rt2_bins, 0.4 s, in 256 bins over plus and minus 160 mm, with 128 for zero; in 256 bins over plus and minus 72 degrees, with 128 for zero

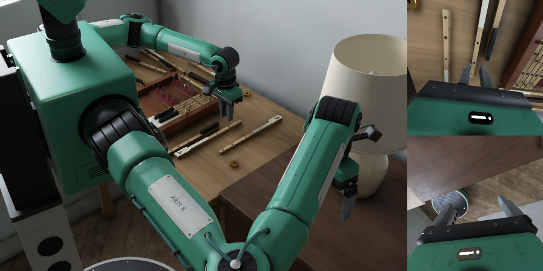R 416 -480 1058, 0 0 -100, 0 -100 0, 110. L 546 147 846, 0 0 -100, -17 98 0, 22. Base. Camera -147 -1037 1824, 36 71 -61, 87 -49 -5

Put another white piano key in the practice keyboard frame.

0 128 128 128 128 128 128 0 128 128 125 128 128 128 203 128 128 128
